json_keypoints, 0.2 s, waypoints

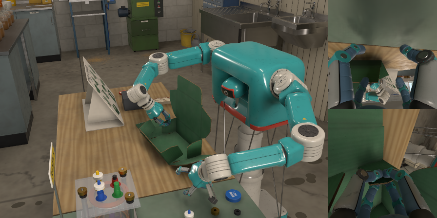R 419 -79 60, -61 8 -79, -57 65 50, 1, tips 0 -7 121, 7 0 122, 0 7 122, -6 0 122. L 500 350 56, 6 -72 -69, 67 54 -51, 86, tips 0 50 123, 49 0 123, 0 -50 123, -50 0 123. Base. Camera 911 1197 777, -32 -85 -43, -93 37 -3
{"right": {"points": [491.8, -88.3, 154.8, 425.1, -85.8, 54.5, 412.9, -72.0, 65.2], "thumb": [0.0, -7.3, 121.3], "index": [7.3, 0.0, 122.1], "middle": [0.0, 7.5, 122.3], "ring": [-6.2, 0.0, 121.8]}, "left": {"points": [493.4, 436.5, 138.9, 535.8, 379.1, 28.8, 465.1, 321.3, 83.0], "thumb": [0.0, 49.8, 123.0], "index": [48.9, 0.0, 123.1], "middle": [0.0, -49.8, 123.1], "ring": [-49.8, 0.0, 123.2]}, "base": [0.0, 0.0, 0.000]}

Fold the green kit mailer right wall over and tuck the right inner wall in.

{"right": {"points": [489.5, -88.1, 149.9, 422.9, -85.5, 49.6, 411.3, -72.6, 59.5], "thumb": [1.0, 13.7, 105.3], "index": [-31.7, 3.0, 76.1], "middle": [1.0, -32.5, 73.8], "ring": [31.7, 3.0, 76.9]}, "left": {"points": [493.4, 435.8, 139.5, 536.0, 378.8, 29.1, 464.9, 320.7, 83.0], "index": [49.1, 0.0, 123.1], "middle": [0.0, -50.3, 123.1], "ring": [-49.5, 0.0, 123.2]}, "base": [0.1, 0.0, 0.000]}
